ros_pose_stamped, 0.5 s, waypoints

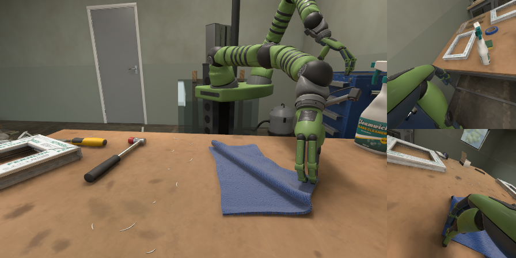R 821 -621 17, 15 1 -99, 20 -98 3, 30, tips 15 18 147, 23 64 144, 6 63 143. L 596 -44 229, 0 0 -100, -100 0 0, 118, tips 15 27 141, 23 -110 144, 6 -110 144. Camera 1003 -1088 261, -78 55 -29, 58 81 -2
right_pose: {position: {x: 0.8211, y: -0.6211, z: 0.0172}, orientation: {x: 0.992, y: 0.101, z: 0.077, w: 0.005}}
right_gripper: {position: 0.0302}
right_thumb: {thumb_x: 0.0150, thumb_y: 0.0183, thumb_z: 0.1466}
right_index: {index_x: 0.0232, index_y: 0.0635, index_z: 0.1437}
right_middle: {middle_x: 0.0063, middle_y: 0.0635, middle_z: 0.1433}
left_pose: {position: {x: 0.5959, y: -0.0441, z: 0.2291}, orientation: {x: 0.707, y: -0.707, z: -0.001, w: 0.000}}
left_gripper: {position: 0.1181}
left_thumb: {thumb_x: 0.0151, thumb_y: 0.0275, thumb_z: 0.1409}
left_index: {index_x: 0.0231, index_y: -0.1102, index_z: 0.1438}
left_middle: {middle_x: 0.0061, middle_y: -0.1103, middle_z: 0.1437}

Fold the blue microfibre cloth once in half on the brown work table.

right_pose: {position: {x: 0.8211, y: -0.6236, z: 0.0145}, orientation: {x: 0.992, y: 0.101, z: 0.075, w: 0.004}}
right_gripper: {position: 0.0210}
right_thumb: {thumb_x: 0.0150, thumb_y: 0.0230, thumb_z: 0.1465}
right_index: {index_x: 0.0232, index_y: 0.0585, index_z: 0.1437}
right_middle: {middle_x: 0.0063, middle_y: 0.0590, middle_z: 0.1439}
left_pose: {position: {x: 0.5960, y: -0.0443, z: 0.2291}, orientation: {x: 0.707, y: -0.707, z: -0.001, w: 0.000}}
